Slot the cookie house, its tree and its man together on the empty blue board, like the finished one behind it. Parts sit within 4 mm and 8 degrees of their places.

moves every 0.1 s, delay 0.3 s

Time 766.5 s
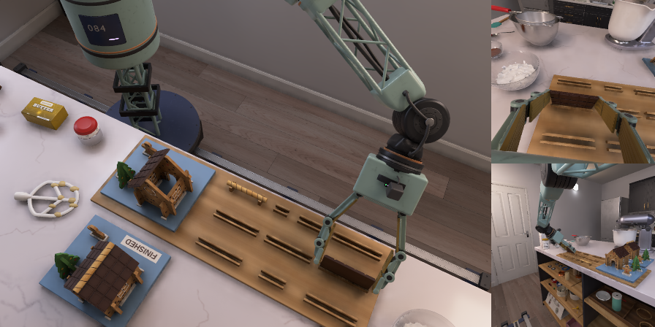C557 R552708320465569436412500548111e501599443

R500493500
R500486500
R500479500
R500479500
R500484500
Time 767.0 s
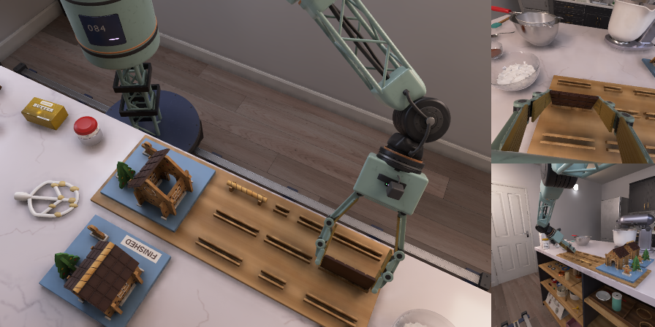C557 R552707320465569436412500548110e501598443

R500488500
R500494500500501500500
hold
hold
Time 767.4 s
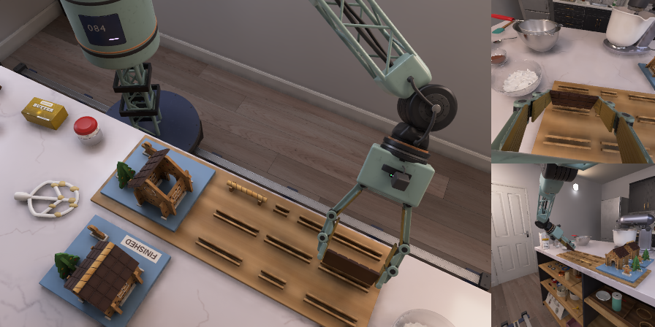C557 R552699320465569436412500548110e500593444

hold
hold
R493498503500503498500
R485496507501506496500
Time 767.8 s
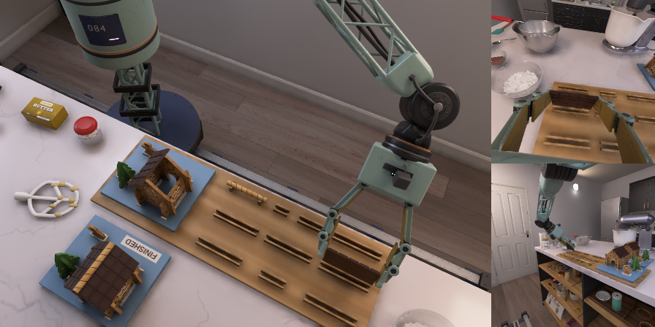C557 R551698320465569437413500549111e500592444

R475493512502511494500
R468493516503515492500
R463493518504517491500
R461491518505518490500
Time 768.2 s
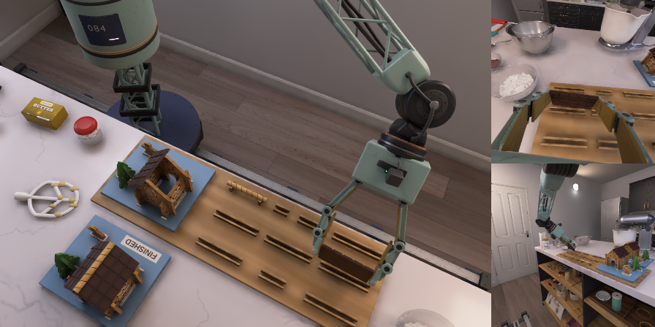C557 R547697321464570439415503553111e499589444

R461492518505518490500
R461492518505518490500
R460492519505518491500
R460491519505519491500
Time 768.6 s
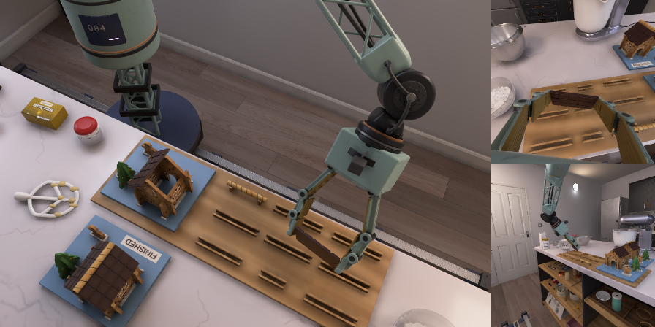C557 R533694329462577450431512571111e492574443

R461491519505519491500
R461491518505519490500
R461492518506518490500
R461492518506518490500
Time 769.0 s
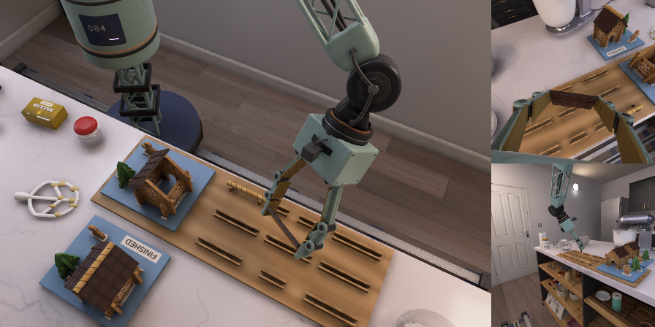C557 R517691336462584462452517586111e481559442

R461492518505518491500
R461492518505518491500
R461492518505518490500
R461493518505518490500
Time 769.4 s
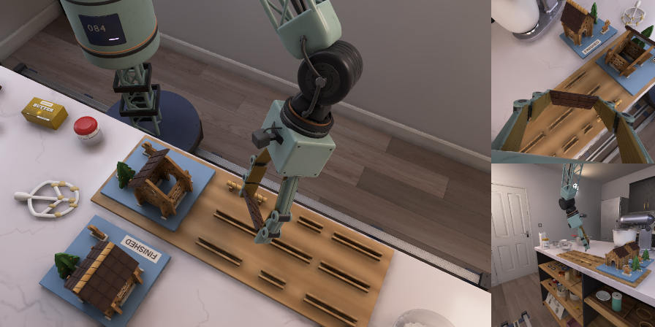C557 R501688344467591475477518596111e469545441

R461493519505518490500
R461493519505518490500
R461494518505518490500
R461494518505517491500
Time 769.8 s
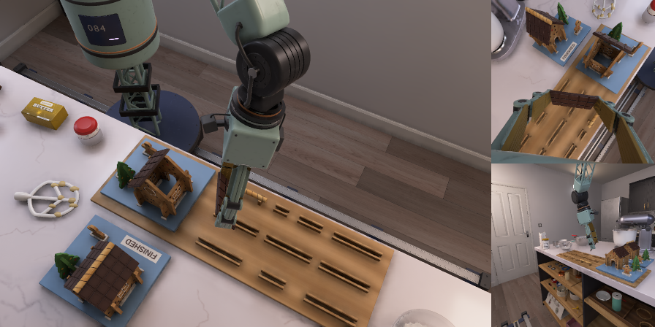C557 R485685352476596486504516599111e455532440

R463496517505516491500
R465497516505515492500
R468500514504514493500
R472503513503512494500
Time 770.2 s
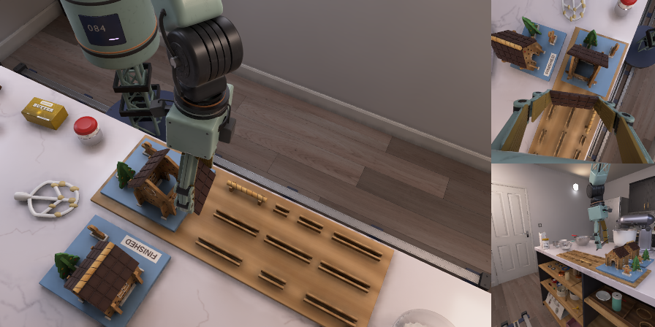C557 R469683359487599495529509595111e440521441

R480507510502507496500
R488509506502503498500
R496508502
hold
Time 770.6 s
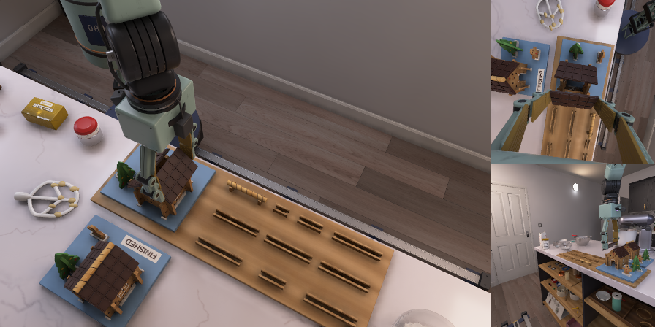C557 R457683365498600500547502588111e427515441

R500500500500500501500
hold
hold
hold
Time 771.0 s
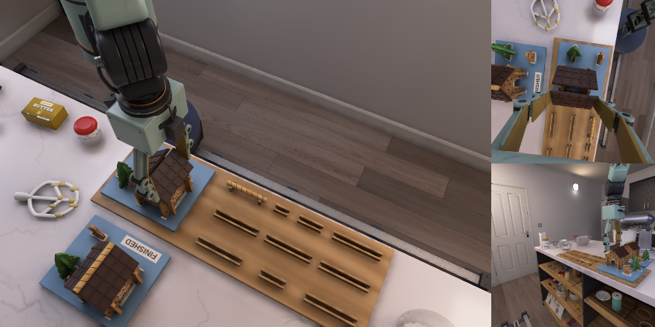C557 R455686366499600501548500588111e425515440

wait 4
R499501500
R498502500
R498503500
R499504501500500499500
R499504501
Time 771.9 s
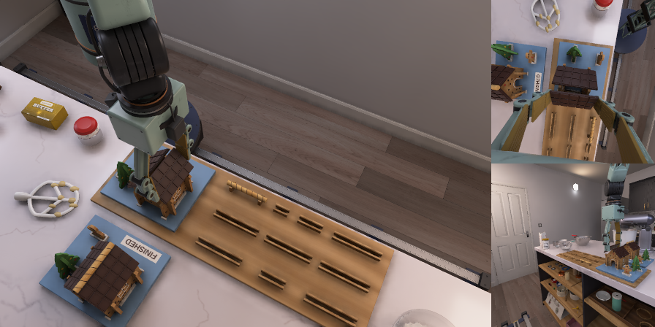C557 R455686366498600501548500588111e425515440

R498504501
R498503501
R499502501
hold
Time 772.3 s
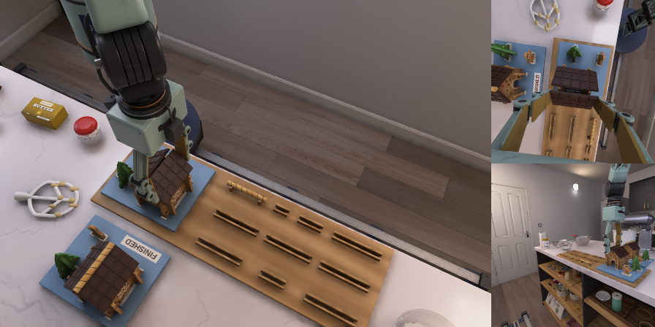C557 R454687366499600501548500588111e425516439

hold
R500500500500500500519
hold
hold
hold
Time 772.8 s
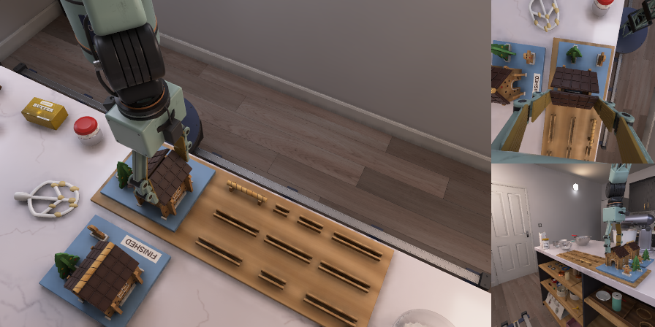C557 R453688367499600501548500588111e425516439

R500499500
R500491500
R500482500
R501475501500499501500
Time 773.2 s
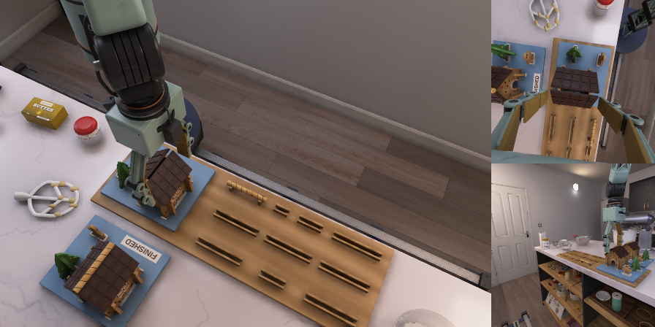C557 R453688367499600501548500588130e425516439

R503475500500497502500
R509482500499492505500
R514492501498487508540
R518502502498483510540
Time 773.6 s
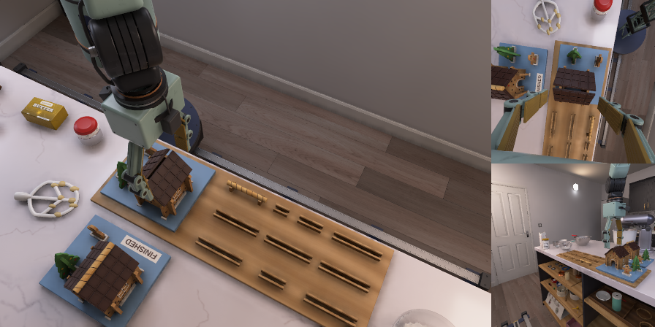C557 R454681367498600500547500588130e424513442

R518506502497482510540
R518508502497483510540
R519509503497483510535
R519510502497483510500
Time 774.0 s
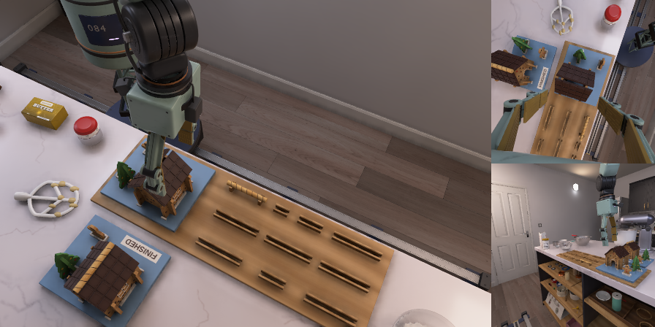C557 R459678367488599497529506596135e430512446

R518511502496483510500
R518511502496483510500
R519511502497482509500
R519511502497482509500
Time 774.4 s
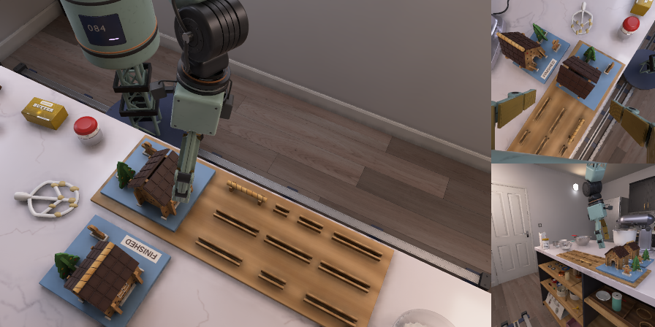C557 R467682368476596489503512599176e441516448

R518512502496483510500
R519513502496483510500
R518513502496483509500
R517513502497483509500
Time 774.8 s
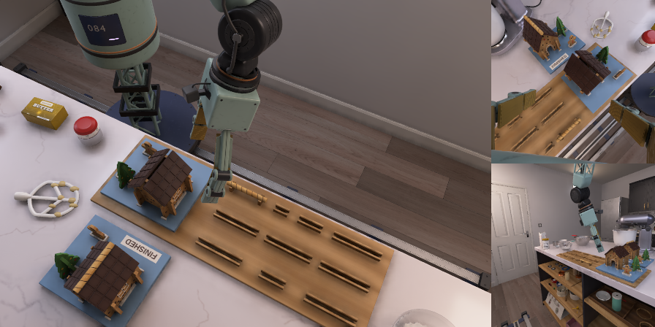C557 R474686369468592478476515596176e452520450

R518513503497482509500
R519513502496482510500
R519514502496483510500
R519514502496483509500
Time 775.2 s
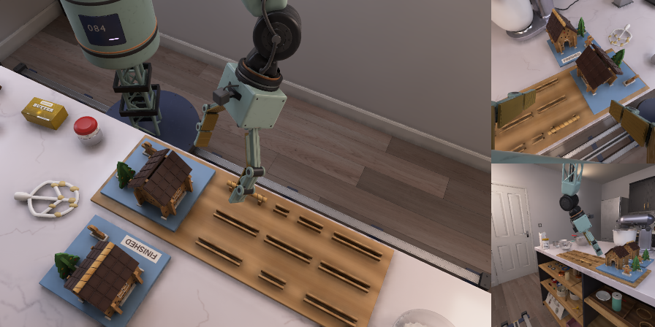C557 R482692369463586465451514586176e463526453

R518515502497483509500
R518516502497483509500
R518517501497483509500
R515518502497485507500
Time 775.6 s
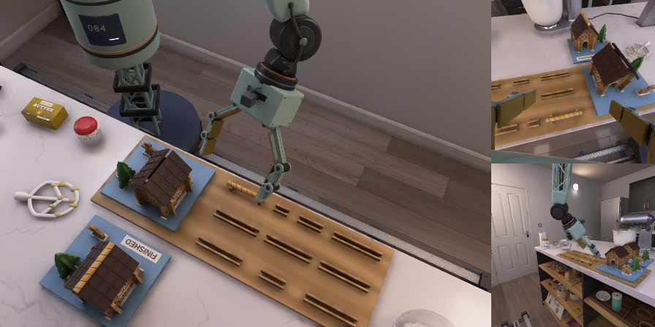C557 R490698370462579452429509570176e474532456

R512518502497488506500
R508517501498492504500
R504515500
R500508500
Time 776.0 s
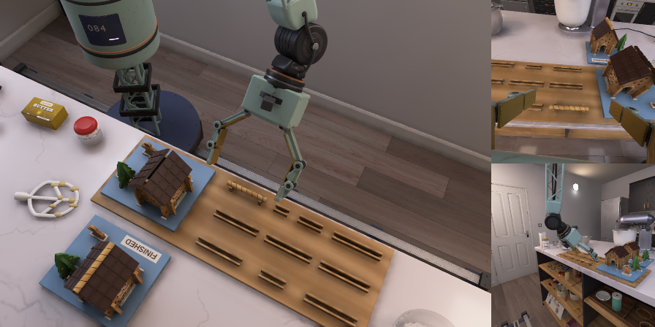C557 R497705371465573441415501552176e482539458

hold
hold
hold
hold
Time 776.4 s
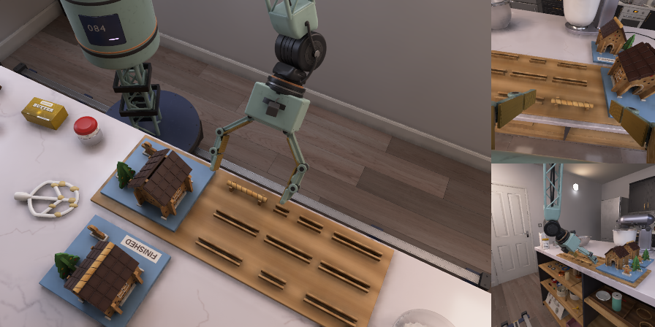C557 R498710371466571438412500548176e487545458

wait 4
R500500499500499500500
R500500499500499500460
R500500499500500500460
R500500500499500500460
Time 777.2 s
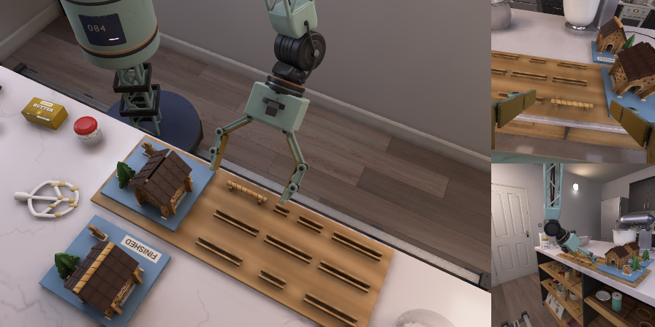C557 R498710371466571438412500548176e486544458

R500500500
R500500500500500500460
R500500500500500500460
R500500500500500500472
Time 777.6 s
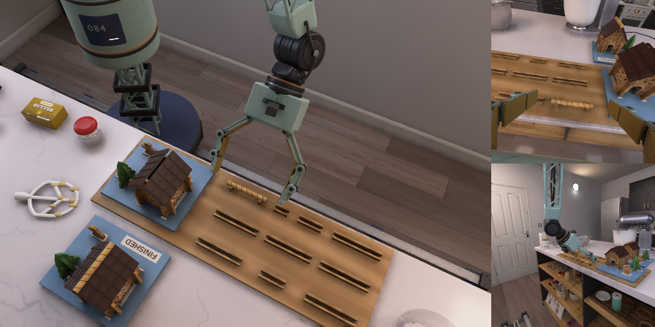C557 R498710371466571438412500548163e486544458

hold
hold
hold
hold
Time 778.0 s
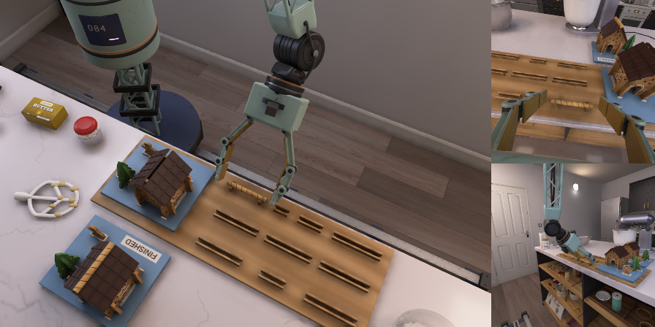C557 R498710371466571438412500548127e486544458

hold
R500493500
R500487500
R500481500
R500481500
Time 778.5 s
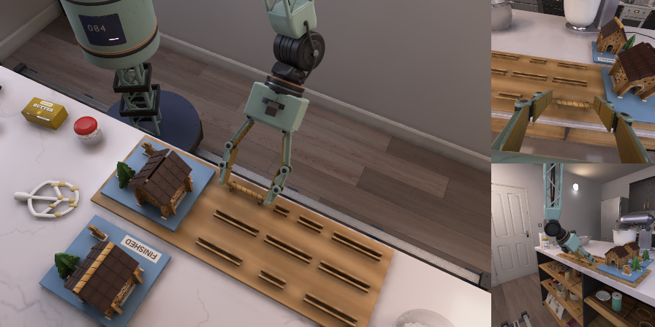C557 R498710371466571438412500548108e486544458

R500484500
R500489500
R500495499
hold
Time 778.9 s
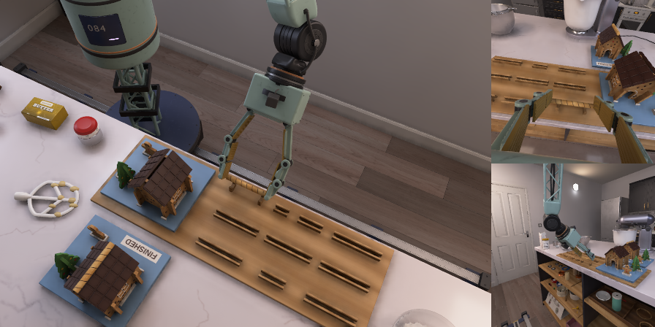C557 R498702371467571438412500547108e484539460

hold
hold
R497492500502497500500
R494485500505494500500
R488480500508491500500
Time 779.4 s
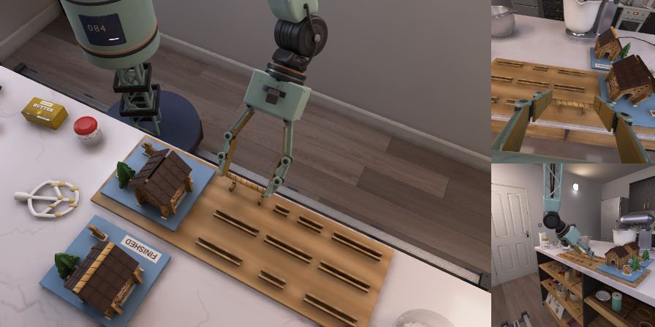C557 R498700371466571438412500548108e483537461

R485482500511487500500
R482483500512485500500
R481483500512484500500
R481486499511483499500
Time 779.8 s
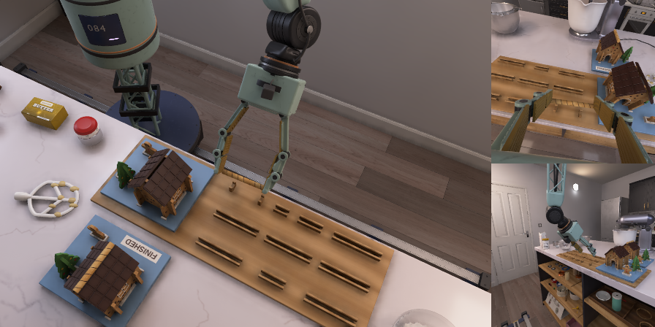C557 R496695371471574439409497541108e477530461

R481487499510482498500
R479487499509482498500
R480487500509482497500
R480488500508482497500
